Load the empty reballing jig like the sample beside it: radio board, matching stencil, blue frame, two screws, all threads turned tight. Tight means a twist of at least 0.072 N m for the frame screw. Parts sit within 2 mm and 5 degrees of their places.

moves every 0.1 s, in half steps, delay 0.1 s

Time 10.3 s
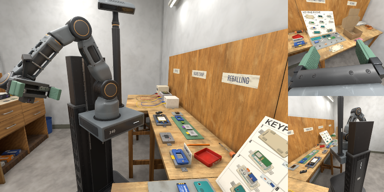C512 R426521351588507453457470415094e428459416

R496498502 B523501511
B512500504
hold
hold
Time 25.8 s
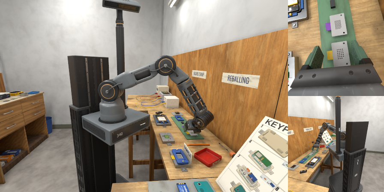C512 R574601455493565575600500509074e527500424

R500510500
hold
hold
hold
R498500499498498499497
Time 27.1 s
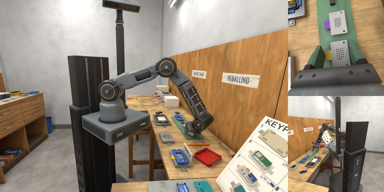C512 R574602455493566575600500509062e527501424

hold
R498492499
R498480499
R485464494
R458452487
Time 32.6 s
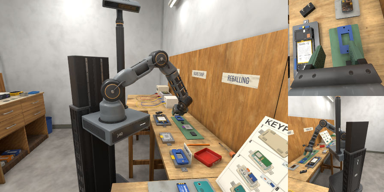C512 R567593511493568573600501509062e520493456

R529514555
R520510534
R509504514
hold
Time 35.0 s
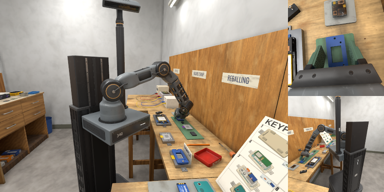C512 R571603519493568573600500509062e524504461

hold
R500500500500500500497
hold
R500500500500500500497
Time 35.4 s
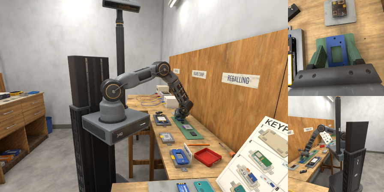C512 R571603519493568573600500509056e524504461

hold
R498498499500500500497
hold
R500500500500500500497
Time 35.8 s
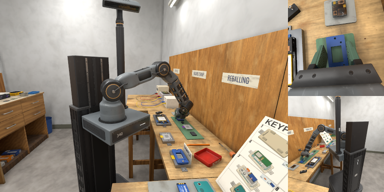C512 R571603519493568573600500509050e524504461

hold
R500500500500500500497
R500492500
R500480500
R492464487
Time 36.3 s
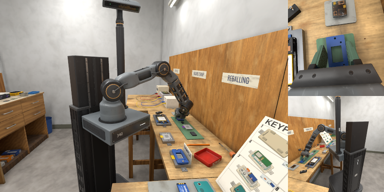C512 R571601519493568573600500509049e523503461

R479452460
R465450428
R452458402
R445470389
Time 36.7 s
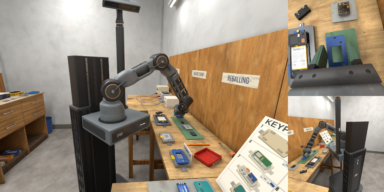C512 R565592505494568573600500509049e519490454

R442476385
R442480382
R440488381
R439496380498498499500
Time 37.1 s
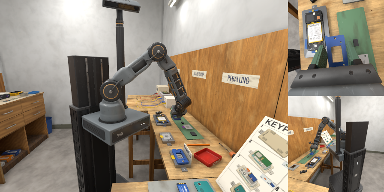C512 R553587481494568573600500509049e514480440

R440504381
R440512381
R440518381499500502500
R444522386
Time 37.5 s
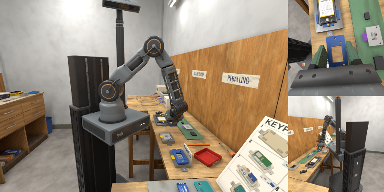C512 R541589457494568573600499509049e511477425

R449526399
R463530429499498502500
R481534462
R495528486
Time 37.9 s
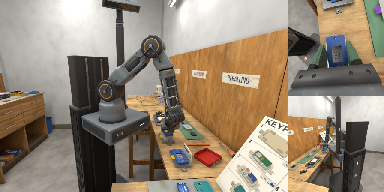C512 R533595442494568573600500509049e511480414

hold
hold
hold
R498506499
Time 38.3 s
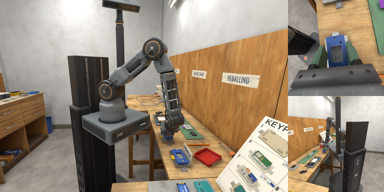C512 R533596441493568573600500509049e512481413

R498512499
R501514498
R501512498
R500506500
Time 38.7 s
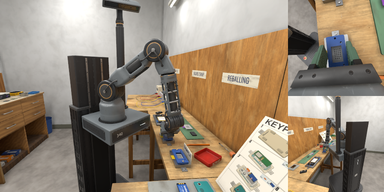C512 R533599441493568573600500510049e514483413

hold
hold
R500500500500500500509
hold
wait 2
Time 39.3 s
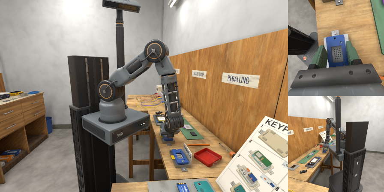C512 R533599441493568573600500510050e514483413

hold
hold
R500494500
R500482500
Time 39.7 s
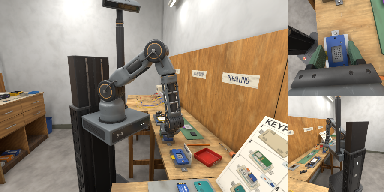C512 R533599441493568573600500510058e514483413

R500474500
R500470500
R498476499
hold
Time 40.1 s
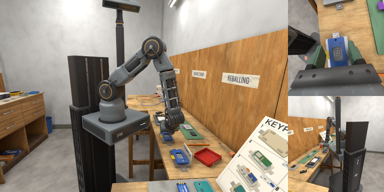C512 R533593441493568573600500510058e510479414

hold
R502500501
hold
R500498507498500499460
R498496516496500499460
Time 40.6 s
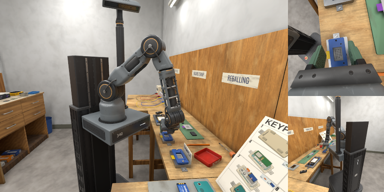C512 R533593441493568573600500509058e510478414

R498494538493500500460
R497490562488500499500
R499484588482500497461
R498482605478500496500
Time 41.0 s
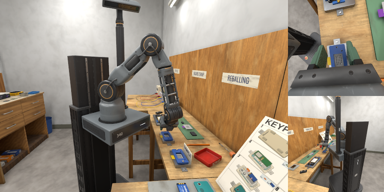C512 R533592451494573568600500510042e508473425

R496482615477500498500
R496484618477500498500
R496488618475500497500
R498492619475500497500
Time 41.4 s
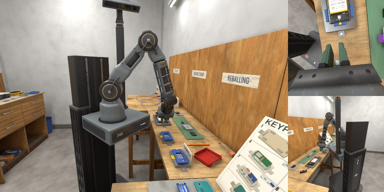C512 R532588474495584554599500510017e500468444

R497496621475500497500
R498500619477500498500
R496504618477500498500
R497508621477500498500
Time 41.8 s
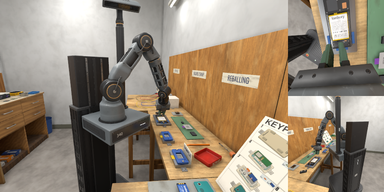C512 R531588499496593537599500511017e495469460

R496512618477500498500
R498516616477500498500
R499520615475500497500
R496524615475500497500
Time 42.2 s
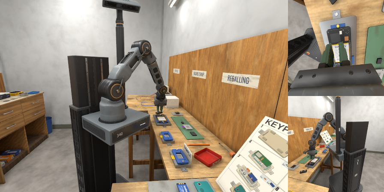C512 R530591524498598520599500512017e494478477

R496524608477500498500
R498524592481502499500
R499518570486502499500
R498512548491500499500
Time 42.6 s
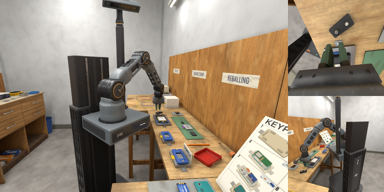C512 R530596545499600504599500512017e493492490

R499506526496500499500
hold
R502500501500500500500
hold
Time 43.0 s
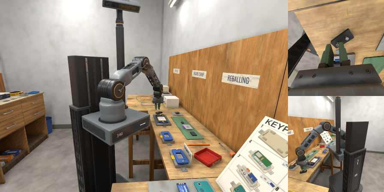C512 R530598550500600500599500512017e493496493

hold
R500502500500490500500
R501502498500478500500
R502506497500458500500
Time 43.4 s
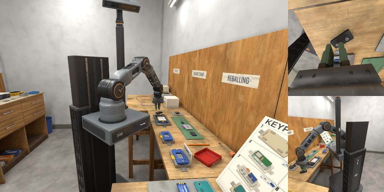C512 R530598550500600500598500519017e493496493

R501508496500438500500
R502512494500420500500
R504514495498412499500
R504514495500424497500
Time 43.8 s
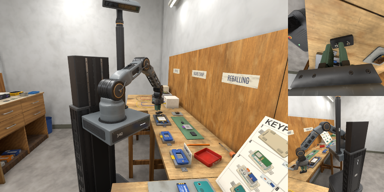C512 R530600549500600500575501566017e494497493

R501514498501442498500
R501516498500468500500
R501518498
R500512500500498500500
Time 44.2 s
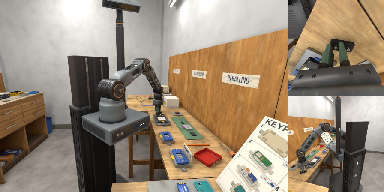C512 R531604548500600500555500584017e495499494

R500504500
hold
hold
R500500500500500500495
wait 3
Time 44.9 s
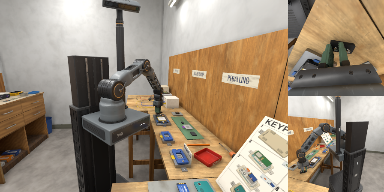C512 R531604548500600500554500584017e495500494

hold
R500500500500500500497
hold
R498500499500500500497
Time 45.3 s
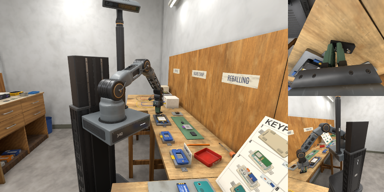C512 R531604548500600500554500584009e495500494

hold
hold
R500492500
R500480500
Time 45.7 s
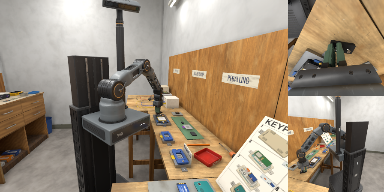C512 R531604548500600500554500584008e495499494

R501466488500496500500
R501454468500490500500
R503452438500478500500
R503460406500464500500
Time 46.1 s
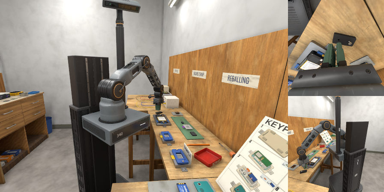C512 R531595542500600500547500588008e494490489

R504470385498456499500
R503474379498454499500
R503476376498454499500
R503478376497452500500
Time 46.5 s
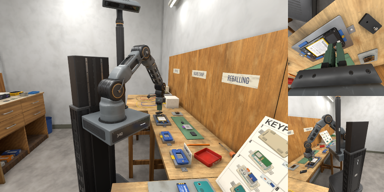C512 R532589518500600500517500599008e493476475

R504484375497452500500
R504490375498452499500
R505496373498452499500
R506500376498452499500
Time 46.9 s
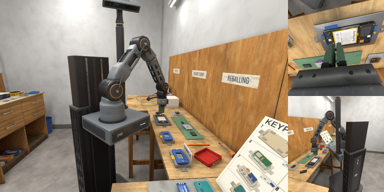C512 R532587492500600500482500598008e492468461

R505506373497452500500
R505510373497452500500
R505512373498452499500
R505516373498452499500
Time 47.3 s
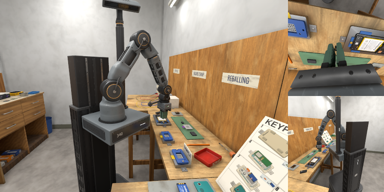C512 R533588466500600501450499586008e494465449

R504518375497454500500
R506520376497454500500
R505522380498454499500
R505522393498460499500
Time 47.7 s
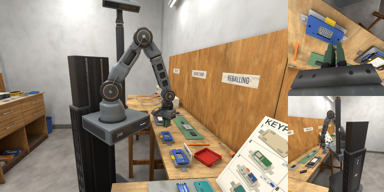C512 R534592440500600501424499565008e498465437

R504516419496470499500
R504510446496480499500
R502506470498488499500
hold
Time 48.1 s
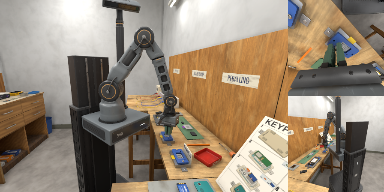C512 R534595428500600500414500552008e500467431

hold
hold
R500502500499490502500
R501502498499476502500
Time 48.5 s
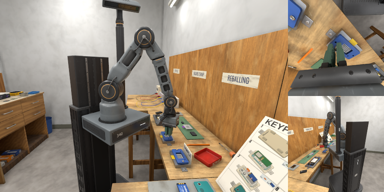C512 R534595428500600500413500549008e500467430

R501502498500452500500
R498502499500430500500
R498504499498410499500
R500504500498398499500
